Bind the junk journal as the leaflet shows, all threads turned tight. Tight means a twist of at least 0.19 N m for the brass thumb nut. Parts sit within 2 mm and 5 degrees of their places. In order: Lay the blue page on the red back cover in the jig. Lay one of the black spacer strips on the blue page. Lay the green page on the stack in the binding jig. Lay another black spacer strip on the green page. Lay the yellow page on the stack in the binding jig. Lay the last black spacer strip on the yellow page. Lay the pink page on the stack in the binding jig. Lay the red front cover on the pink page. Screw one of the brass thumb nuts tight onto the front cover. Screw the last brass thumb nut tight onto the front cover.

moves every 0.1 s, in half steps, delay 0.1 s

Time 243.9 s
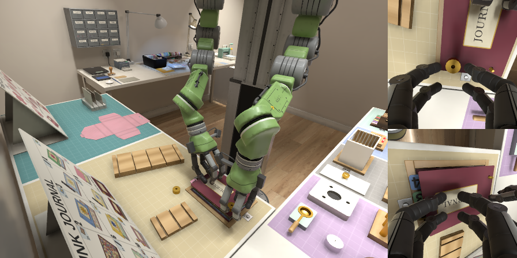C530 R521618378534586463558450436016t518484646i518516647m482516646r482483647e513550476 L536618350499600500564501577034t518525647i518475646m482475646r482525646e576542415

hold
L500500500
Rr500499500 L500502500
L502502499
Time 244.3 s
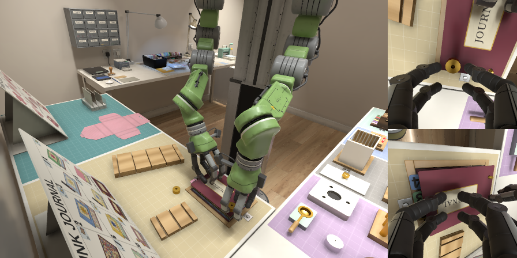C530 R521618378534586463558450436016t518484646i518516647m482516646r482483647e513550476 L536618350499600500564501577034t518525647i518475646m482475646r482525646e576542415

L503502501
hold
hold
Rt500491504 Lt500497500i500502500m500502500r500498500
Lt500495500i500505500m500504500r500495500
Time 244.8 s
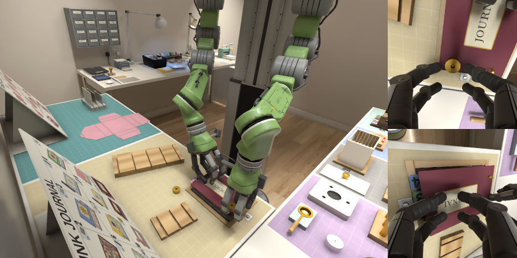C530 R521618378534586463558450436016t518484646i518516647m482516646r482483647e513550476 L537618350499600500564501577033t518524647i518476646m482475646r482525646e577542415

Lt500495500m500504500
Rr500501500 L500500500t500495500i500505500m500504500r500495500
Rt501490503 Lt500495500i500505500m500504500r500495500
Lt500497500i500505500m500504500r500495500
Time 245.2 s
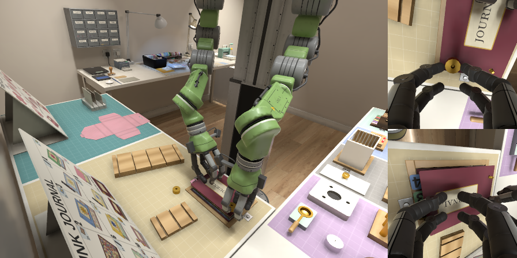C530 R521618378534586463558450436015t518485647i518516647m482516646r482484647e513550476 L536619350499600500564501577021t518519647i518481646m482480646r482519646e576542415

Rt500490502 Lt500500499i500505500m500504500r500495500
Lt500500499i500499500m500504500r500495500
Lm500504500r500495500
Lm500504500r500495500
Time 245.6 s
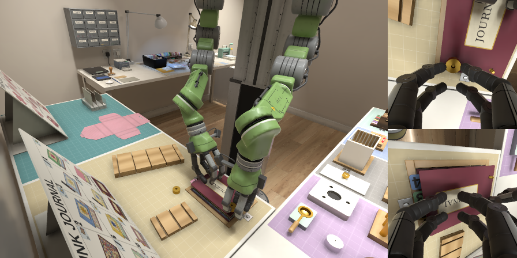C530 R521618378534586463558450436015t519485646i518516647m482516646r482484647e513550476 L536619350499600500564501577022t518519647i518482647m482485646r482513647e576542414

Lm500504500r500495500
Lm500504500r500495500
Lm500505500r500495500
Lm500505500r500495500
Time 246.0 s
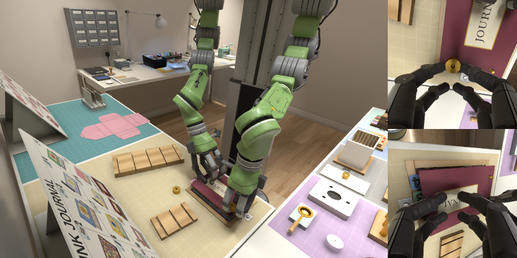C530 R521618378534586463558450436015t519485646i518516647m482516646r482484647e513550476 L536619350499600500564501577022t518519646i518481647m482490646r482507647e577542415

Lm500505500r500497500
Lm500505500
Lt500494498i500510497m500508496r500491495
hold
Lt500494498m500508496r500490495
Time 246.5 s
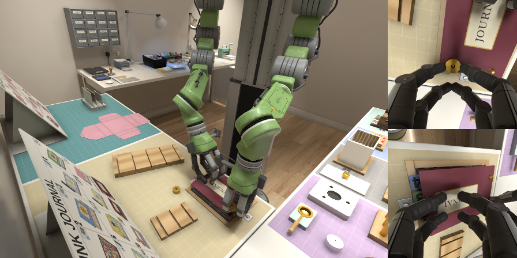C530 R521618378534586463558450436015t519485646i518516647m482516646r482484647e513550476 L536618350499600500564501577018t518518646i518484646m482493646r482504646e576542415

Lr500491496
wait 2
L495500496500544500500
L489500493500582500500
L491502496499562498500i500506498
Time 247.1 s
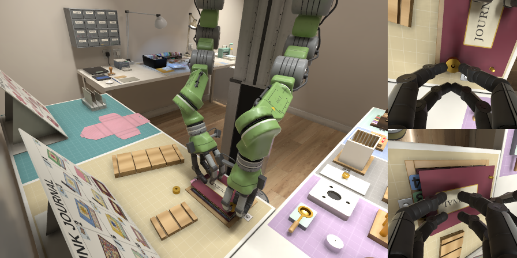C530 R521618378534586463558450436015t519485646i518516647m482516646r482484647e513550476 L536618349499600500578501562013t518515645i518486645m482493646r482504646e576542413

L498504501499524498500t500497500i500506499m500510496r500490496
Lt500497500i500507498m500511495r500488495
L502504503t500496499i500508497m500512494r500487494
L501504502500508500500t500495498i500509496m500513494r500486493
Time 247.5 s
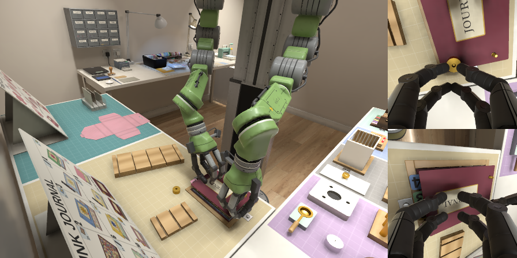C530 R521618378534586463558450436015t519485646i518516647m482516646r482484646e513550476 L535618348499600500589501546010t519513645i518488645m482493646r482504646e575542413

L496504500500544500500t500494498i500511495m500515493r500485492
L488504500500576500500t499494497i500512494m500516492r500484491
Rt500491504 L491504501499560498500t499493497i500514494m500517492r500482491
Lt499492497i500514494m500518491r500481490
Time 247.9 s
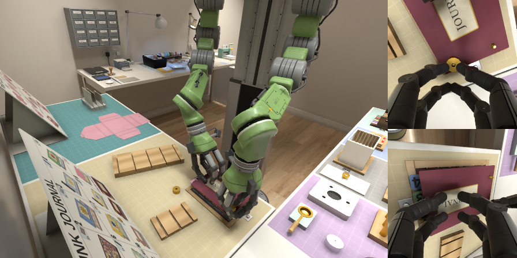C530 R521618378534586463558450436015t519485646i518516647m482516646r482484646e513550476 L533618348499600501599501513009t519513645i518488645m482493646r482504646e574543412

L501504502500506500500t499491496i500515493m500520490r500480489
Rt499490503 Lt499490496i500517492m500521489r500479488
Lt499489495i500518491m500522488r500478487
R502510503 L501504502500508500500i500519491m500523487r500477486
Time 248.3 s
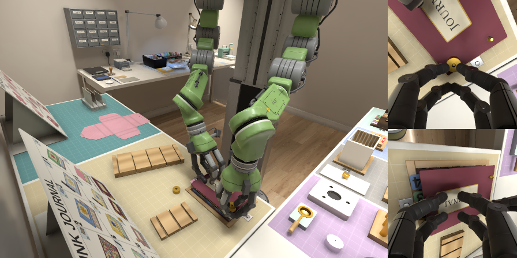C530 R521618379534586463558450436015t518485647i518516647m482516646r482484646e513550476 L533618348499600501600501508009t519513645i518488645m482493646r482503646e574543412

L495504503498544501500t499488494i500520490m500524486r500476485
Rt500490503 L489504504498578501500t499487494i500522489m500525486r500475485
L491504505500560500500t499486494m500526485r500474484
L497504502500526500500t499485493i500524488m500527484r500473483
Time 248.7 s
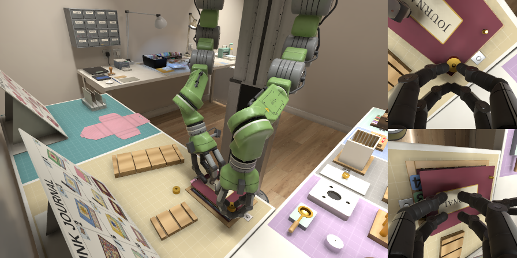C530 R521618379534586463558450436015t518485646i518516647m482516646r482484646e513550476 L531618348499600500596501473009t519513645i518488645m482493646r482503646e573544412

L501504502t499484493i500525487m500528483r500472482
Lt499483492i500526486m500529482r500471481
L501504502499508498500t499483491i500527485m500530481r500470480
Rt500489502 L496504505499544498500t499482491i500528484m500531480r500469479
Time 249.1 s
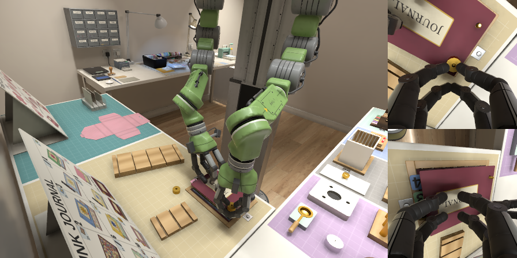C530 R521618379534586463558450436015t518485646i518516647m482516646r482484646e513550476 L531618348499600500595501468009t519513645i518488645m482493646r482503646e573544412

L491504508500578500500t499481490i500529483m500532479r500468478
Rt500489503 L495504508500560500500t499480490i500530482m500533478r500467477
L501504506500526500500t499479489i500532481m500534477r500466476
Li500533480m500535476r500465475
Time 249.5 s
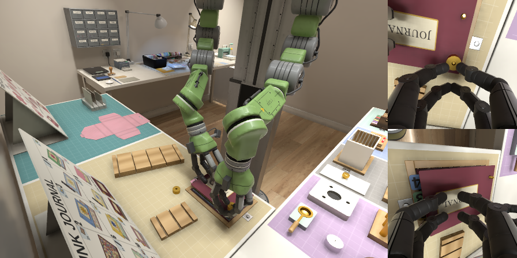C530 R521618378534586463558450436015t519485646i518516647m482516646r482485646e513550476 L529618349499600500576501435009t520513645i518487645m482493646r482503646e573545412

Lt499478488i500534479m500536475r500465474
hold
Lt499485493i500524487m500525484r500477484
Lt499501499i500504497m500501496r500502496
Lt499512502i500489501m500483501r500521501
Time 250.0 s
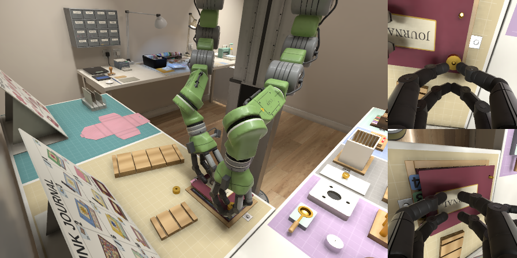C530 R521618378534586463558450436015t519485646i518516647m482516646r482485646e513550476 L529618349499600500575501434009t520513645i518487645m482493645r482504645e573545412

L505504504t499514502i500486502m500481502r500522502
Lt499516503i500484502
Lt499506501i500493501
Lt499500500i500498500
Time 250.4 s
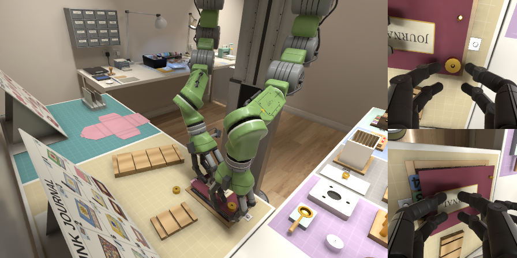C530 R521618378534586463558450436016t518484646i518516647m482516646r482485646e513550476 L530618349499600501575501434039t518528647i518473647m482475647r482525647e573545412

Rt499491504 Lt500498500i500501500
R500508504
R500502504t500487503i500503499m500503500r500496500 L501496502
R500490504t500480502i500509499m500509500r500491500 L501492502
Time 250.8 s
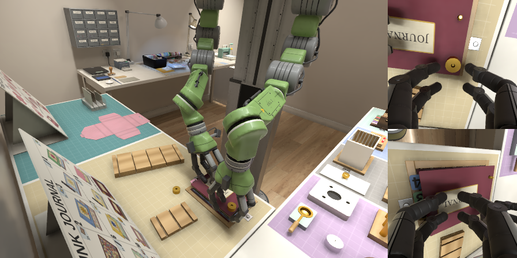C530 R521618379534586463558450436017t518484647i518516647m482516646r482484647e513550477 L530618349499600501575501434037t518526647i518474647m482475647r482526647e573545412

R496478509502500503500t500479501i500509500r500491500 L500484500m500499500
R482470525510502508500t500484500 L497472502500506500500
R467468543515504514500t500494500 L493464500498518501500
R447478564524504521500t500507499 L485470498498536501500
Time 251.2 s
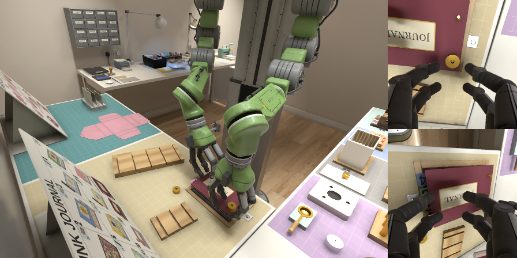C530 R517613383528590468560457432046t518463648i518525647m482524646r482475647e514547479 L529613349499600500571501430036t518526647i518474647m482474647r482526647e573544412

R431490580532506527500t500511499 L475480494500554500500
R425500586536506530500t500509499 L469492491499568498500
R426504583536506530500 L463498489500576500500
R439504566530506524500t500502500 L463500489500580500500
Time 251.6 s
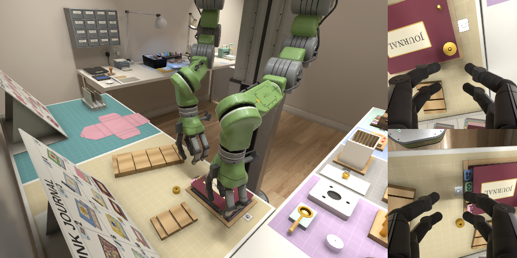C530 R501612401508599490562487423035t518474647i518525647m482525646r482475647e513544483 L522611347499600501531501405036t518526647i518474647m482474647r482526647e568542408

R459502548522504517500 L465500488498580501500
R478500529 L465500488498580501500
R493498511505500504500 L466498490498578501500
L469498491498570501500
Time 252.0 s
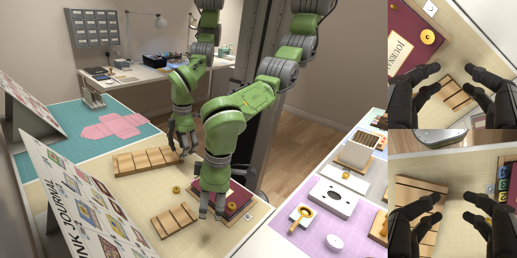C530 R495612407501600500561499421034t518475647i518525647m482525646r482475647e513543483 L515611343500600501472501404036t518526647i518474647m482474647r482526647e562541404

R501500502 L474500492498558501500
L484500496500540500500
L491498501500522500500
hold
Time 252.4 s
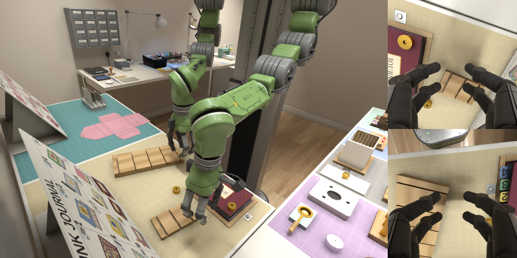C530 R495613407500600500561500421034t518475647i518525647m482525646r482475647e513543483 L510612342500600501444501417036t518526647i518474647m482474647r482526647e559539401

hold
hold
hold
L501500502
hold
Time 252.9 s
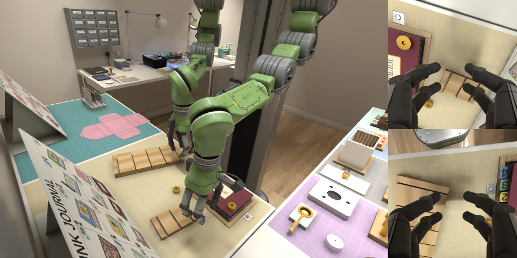C530 R495613407500600500561500421034t518475647i518525647m482525646r482475647e513543483 L510611342500600501443500418036t518526647i518474647m482474647r482526647e559539401

hold
L502498503
hold
hold
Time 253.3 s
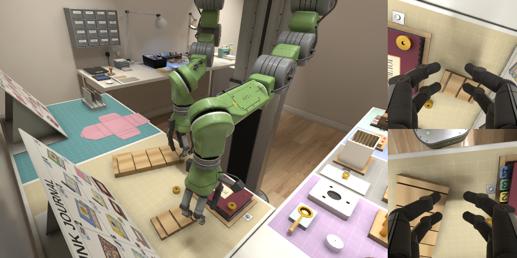C530 R495613407500600500561500421034t518475647i518525647m482525646r482475647e513543483 L511612342500600501443500418036t518526647i518474647m482474647r482526647e559539401

B500499500
B500493500
B499480500
B499466500
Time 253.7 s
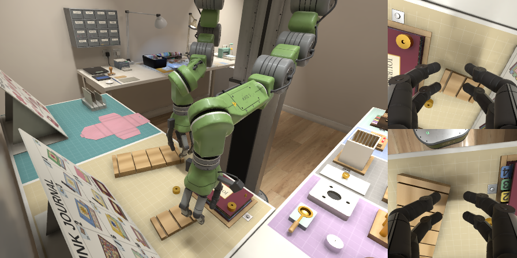C530 R494613409500600500562501421034t518475647i518525647m482525646r482475647e511543485 L509612343499600501443501418036t518526647i518474647m482474647r482526647e557539404

B498455499
B498447499
B498443499
R501498502 B498443499
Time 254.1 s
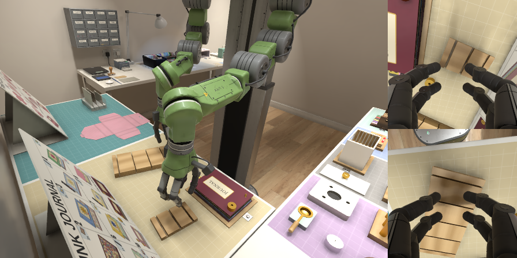C530 R476613425500600500561500421034t518475647i518525647m482525646r482475647e494543500 L491611360500600501443500418036t518526647i518474647m482474647r482526647e540539418

B498449499
B499458500
B499469500
B499483500
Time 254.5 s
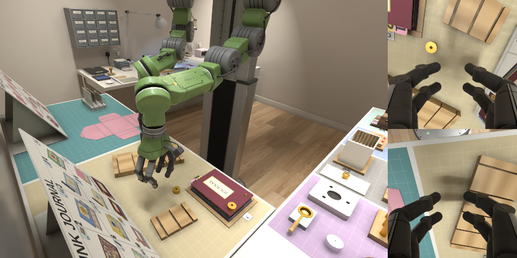C530 R461613437501600500561499421034t518475647i518525647m482525646r482475647e480543512 L476611372500600500443500418036t518526647i518474647m482474647r482526647e526539431

hold
L508500498
hold
hold
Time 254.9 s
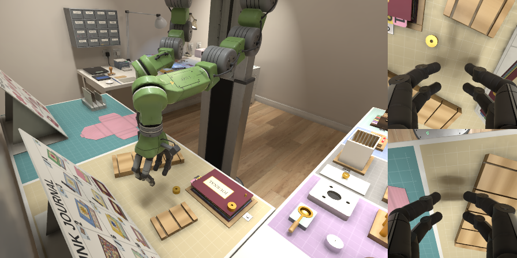C530 R462612437500600500561500421034t518475647i518525647m482525646r482475647e479543513 L477612372499600501443500418036t518526647i518474647m482474647r482526647e525540431

hold
hold
Re498492497 L514500512499498498500e512498509
L536506518500496500500
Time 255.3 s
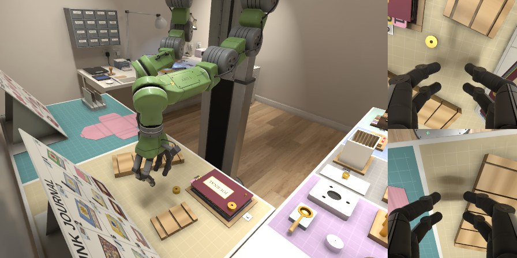C530 R461613438500600500561500421034t518475647i518525647m482525646r482475647e479543513 L477612373500600501443501418036t518526647i518474647m482474647r482526647e526540432

L554514524498494501500
L560520527
L545518520499496498500
L523516512
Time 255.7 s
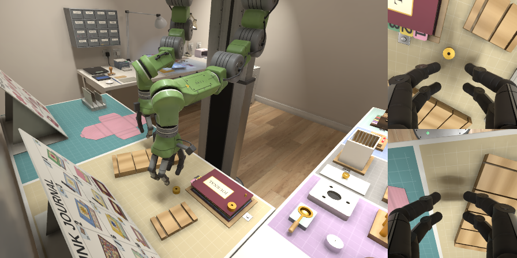C530 R461612438500600500561500421034t518475647i518525647m482525646r482475647e479542513 L488616378500600500446500416036t518526647i518474647m482474647r482526647e534545440

hold
hold
hold
hold
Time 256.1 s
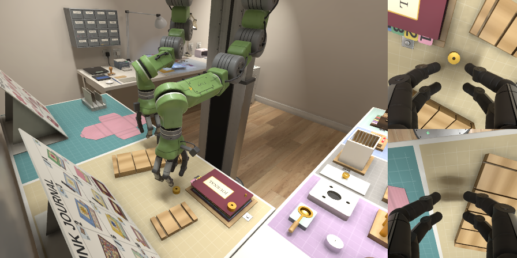C530 R461613438500600500561500421034t518475647i518525647m482525646r482475647e479542513 L489617378501600500447500415036t518526647i518474647m482474647r482526647e535546440

hold
hold
L501498502
hold
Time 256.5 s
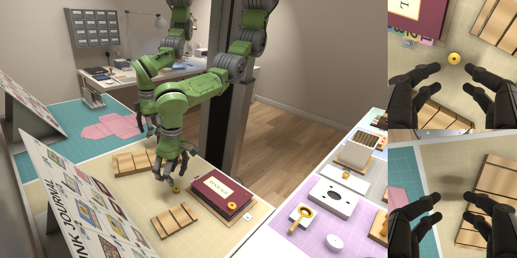C530 R461613438500600500561500421034t518475647i518525647m482525646r482475647e479542513 L489617378501600500447500415036t518526647i518474647m482474647r482526647e535546440

hold
L503504501
L503510501
L502518499
L503524498
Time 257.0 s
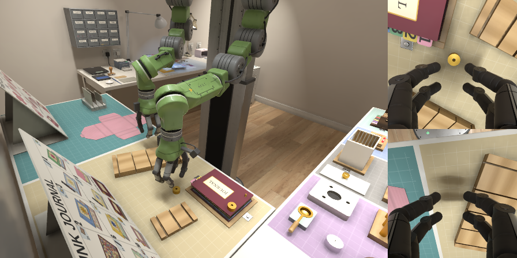C530 R461613438500600500561500421034t518475647i518525647m482525646r482475647e479542513 L489619378501600500447500415036t518526647i518474647m482474647r482526647e534546439

L503528498
L502528499
L500526500
L501520502t500497500i500503500m500503500r500497500
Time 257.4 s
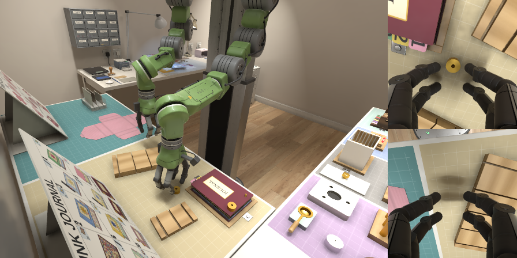C530 R461613438500600500561500421034t518475647i518525647m482525646r482475647e479542513 L489625377501600500447500415036t518526647i518474647m482474647r482526647e534547438

L502512503t500495500i500505500m500506500r500495500
L501504502t500495500i500505500r500495500
L499502503t500495500i500505500m500506500r500495500
Lt500495500i500505500m500505500r500495500
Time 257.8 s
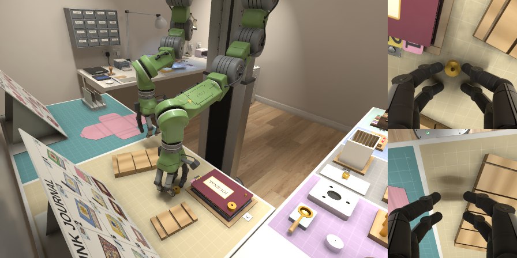C530 R461612438500600500561500421034t518475647i518525647m482525646r482475647e479542513 L489627377500600500447500415025t518520647i518479647m482479647r482521647e534548438

Lt500496499i500505499m500506499r500494499
Lt500492497i500512496m500512496r500488496
L501500502t500487495i500519493m500517493r500483493
L501498502t500491497i500514495m500510496r500491496
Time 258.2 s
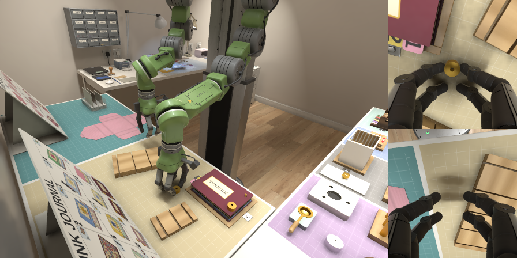C530 R461613438500600500561500421034t518475647i518525647m482525646r482475647e479542513 L489628377501600500447500415019t518517646i518482646m482492643r482509643e534548438

L501492502t500496499i500506498m500497501r500503501
L501486502t500498499i500503499m500492503r500508503
L501480502t500498499
L501476502
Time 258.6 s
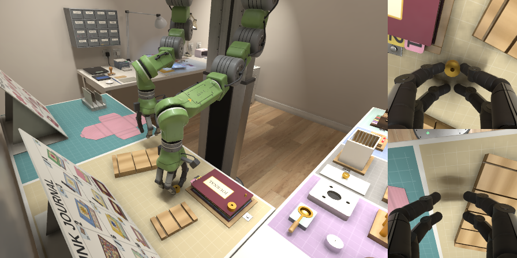C530 R461613438500600500561500421034t518475647i518525647m482525646r482475647e479542513 L489625377501600500447500415021t518518646i518481646m482487645r482513645e534548438

L501480502
L499486503t500496499i500505499m500501500r500499500
Li500506498m500502499r500498499
Lt500494498i500507498m500503499r500497499
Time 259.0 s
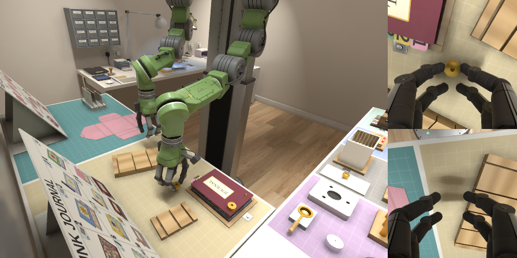C530 R461613438500600500561500421034t518475647i518525647m482525646r482475647e479542513 L489622377500600500447500415021t518518646i518481646m482487645r482513645e534547439

hold
L501498502t500495499
L501498502500498500500t500496499
L499492503500488500500i500506499m500499501r500501501
L499486505500474500500i500505499
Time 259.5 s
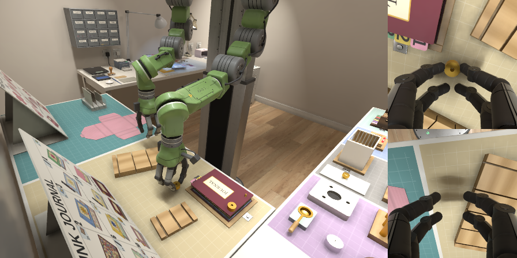C530 R461613438500600500561500421034t518475647i518525647m482525646r482475647e479542513 L489622377501600500448500415020t518518647i518481646m482489644r482511644e534547439

L498480508500454500500
L501474509500436500500
L505472509500426500500t500497499
L511474507500422500500
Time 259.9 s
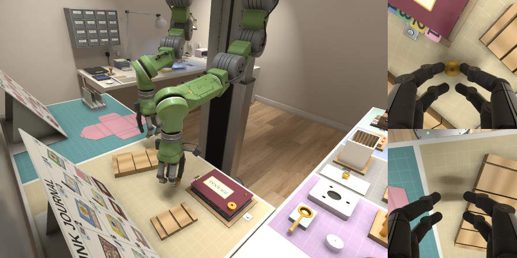C530 R461613438500600500561500421034t518475647i518525647m482525646r482475647e479542513 L489618378500600500484500401021t518518647i518481647m482488645r482513645e535545440

L516478504499420498500i500505498m500499500r500501500
L523482503500420500500t500498499i500504498m500498500r500502500
L527486502500420500500i500503499
L529488501500420500500t500497499i500504499
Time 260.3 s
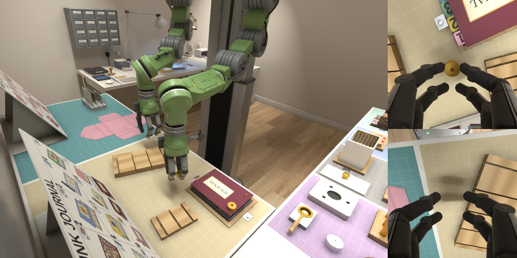C530 R461613438500600500561500421034t518475647i518525647m482525646r482475647e479542513 L493614379500600500542500409021t518518647i518481646m482487645r482514645e538543442

L530492503500420500500t500494498i500509498m500504499r500495499
L532494502502420499500t500491497i500513496m500509497r500491497
L532496502502420499500t500491497
L533496501499420498500t500492497i500510496m500504498r500497498
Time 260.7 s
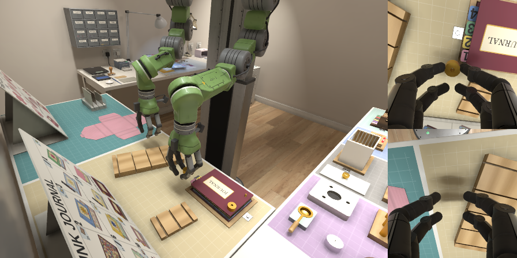C530 R461613438500600500561500421034t518475647i518525647m482525646r482475647e479542513 L500612379501600501585500448019t518518646i518482646m482492644r482508644e541542443

L533496501499418498500t500495498i500508497m500498501r500502501
L533496501500420500500t500496499i500506498m500495502r500505502
L533498501500420500500t500497499i500504499m500494502r500505502
L533498501499420498500t500497499i500503499r500505501
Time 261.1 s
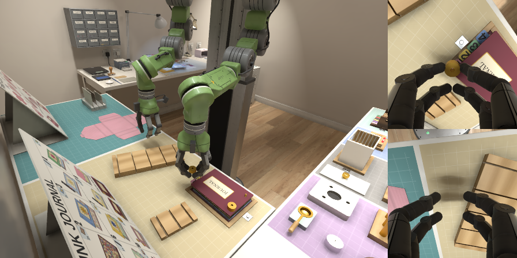C530 R461613438500600500561500421034t518475647i518525647m482525646r482475647e479542513 L507612378500600501600500506020t518518647i518482646m482490644r482510644e544540445

L535498500499420498500t500497499m500497501r500504501
L533498501500420500500i500504499r500501501
L533498501500420500500t500495498i500507497m500502499r500497499e514498508
L533498501499420498500t500494498i500509497m500504498r500496498e514502508
